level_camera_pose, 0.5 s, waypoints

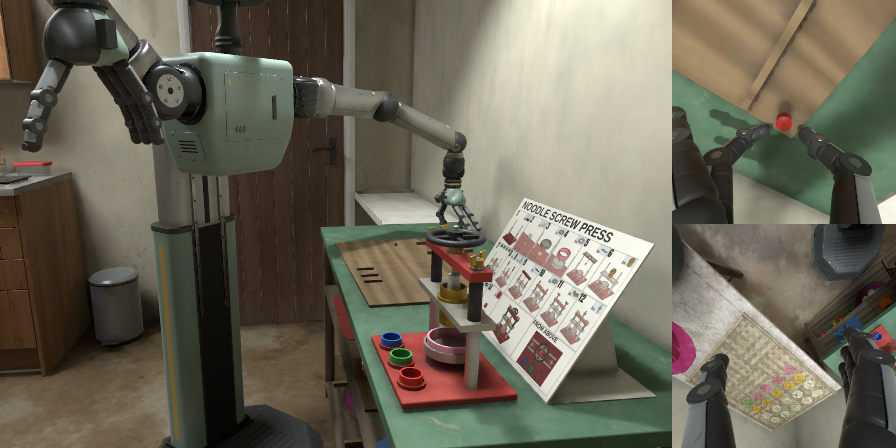R -303 29 640, 0 100 0, 57 0 82, 126, tips 0 -75 145, 23 74 147, 0 74 147, -23 74 147. L 410 417 1761, -1 100 0, -62 -1 78, 33, tips 0 26 145, 23 -103 129, 0 -25 146, -23 -103 129. Base. Camera 469, 0 22 98, 100 1 0
R424507410500600500557500582126t500500500i500500500m500500500r500500500 L603604690499600500438499578033t500500500i500500500m500500500r500500500 B500500500

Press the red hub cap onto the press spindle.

L603610690499600500436499577013t500489500m500511500r500501500
